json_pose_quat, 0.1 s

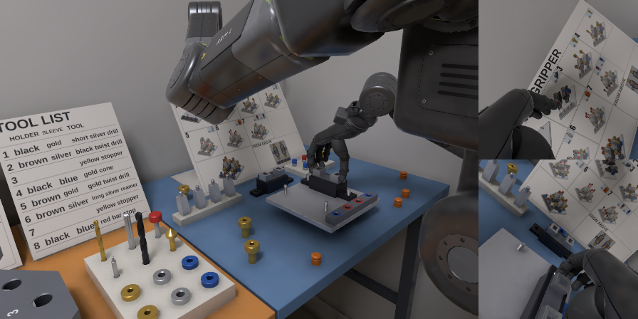R 399 -75 92, 0 -2 -100, 97 22 -1, 68, tips 15 8 125, 21 90 126, 4 91 125, -12 84 122, -28 85 109. L 660 83 252, 0 0 -100, -91 42 0, 96, tips 15 12 123, 21 -106 124, 4 -106 125, -13 -107 122, -28 -104 102. Base. Camera -187 456 425, 84 -42 -36, -46 -88 -4
{"right": {"position": [0.399, -0.075, 0.092], "rotation": [0.005, 0.623, 0.782, -0.007], "gripper": 0.068, "thumb": [0.015, 0.008, 0.125], "index": [0.021, 0.090, 0.126], "middle": [0.004, 0.091, 0.125], "ring": [-0.012, 0.084, 0.122], "little": [-0.028, 0.085, 0.109]}, "left": {"position": [0.660, 0.083, 0.252], "rotation": [0.001, -0.536, 0.844, 0.001], "gripper": 0.096, "thumb": [0.015, 0.012, 0.123], "index": [0.021, -0.106, 0.124], "middle": [0.004, -0.106, 0.125], "ring": [-0.013, -0.107, 0.122], "little": [-0.028, -0.104, 0.102]}, "base": [0.000, 0.000, 0.000]}

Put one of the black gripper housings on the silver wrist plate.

{"right": {"rotation": [0.005, 0.622, 0.783, -0.007], "gripper": 0.053, "thumb": [0.015, 0.022, 0.124], "index": [0.021, 0.081, 0.126], "middle": [0.004, 0.086, 0.125], "little": [-0.028, 0.086, 0.109]}}
